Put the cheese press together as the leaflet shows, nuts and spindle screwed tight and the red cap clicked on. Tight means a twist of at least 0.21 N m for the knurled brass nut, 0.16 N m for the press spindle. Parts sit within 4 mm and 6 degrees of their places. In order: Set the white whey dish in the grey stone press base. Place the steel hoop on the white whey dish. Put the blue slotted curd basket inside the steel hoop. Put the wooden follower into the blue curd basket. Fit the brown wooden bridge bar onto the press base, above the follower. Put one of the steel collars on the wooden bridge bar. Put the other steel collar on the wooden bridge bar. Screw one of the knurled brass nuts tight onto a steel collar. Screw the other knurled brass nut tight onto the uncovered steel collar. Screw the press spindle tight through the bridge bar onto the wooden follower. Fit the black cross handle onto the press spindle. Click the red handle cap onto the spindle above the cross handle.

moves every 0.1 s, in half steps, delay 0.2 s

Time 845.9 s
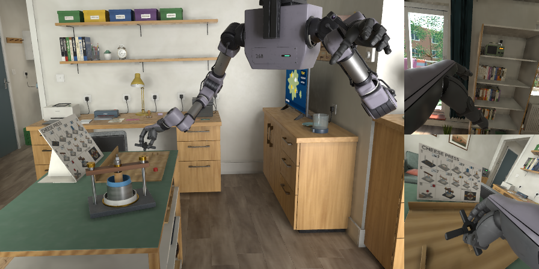C514 R424616671463592486423479560030t514524624i522569626m505570625r488543556l472540551e514548718 L589502460440559445465542584096t515512623i526395624m505394625r484394622l460398603e651548541

R495464385500492500500
R494464387500492500500
R493464390499492498500
R493464385498492496500
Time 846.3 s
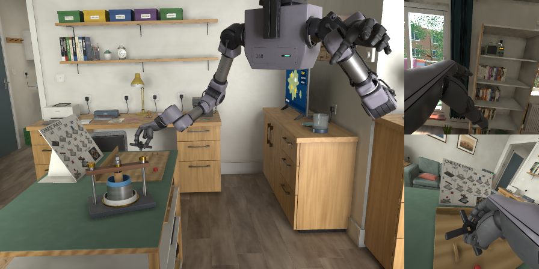C514 R423609648464592484420478556030t514524624i522569626m505570625r488543556l472540551e516560701 L589502460440559445465542584096t515512623i526395624m505394625r484394622l460398603e651548541

R493464385500492496500
R494466387499492494500
R493464385501492493500
R491466386500492491500
